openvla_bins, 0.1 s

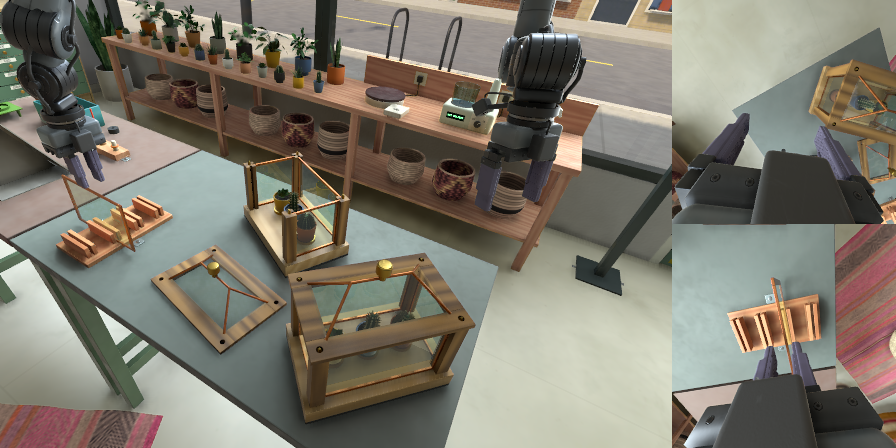R -532 -99 770, -7 79 61, -51 50 -70, 24. L 291 -46 601, -2 87 49, -93 16 -33, 94. Base. Camera 607, 8 -79 -61

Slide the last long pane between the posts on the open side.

125 129 128 128 126 129 65 128 128 128 128 128 128 255 128 128 128
